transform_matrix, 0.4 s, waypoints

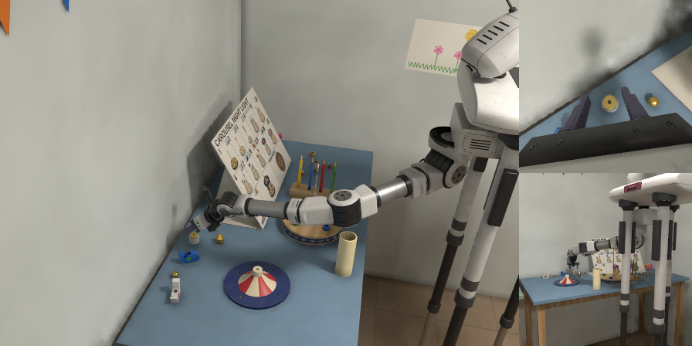R 1022 124 869, 65 -28 -70, -38 -92 1, 56. Base. Camera 508 1432 1912, 18 -84 -51, -97 -23 3
matrix: 0.652 -0.384 0.654 1.022 -0.267 -0.923 -0.276 0.124 0.710 0.006 -0.704 0.869; gripper: 0.056
base: 0.000 0.000 0.000

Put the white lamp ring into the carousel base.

matrix: 0.654 -0.377 0.656 1.023 -0.262 -0.926 -0.271 0.121 0.709 0.006 -0.705 0.824
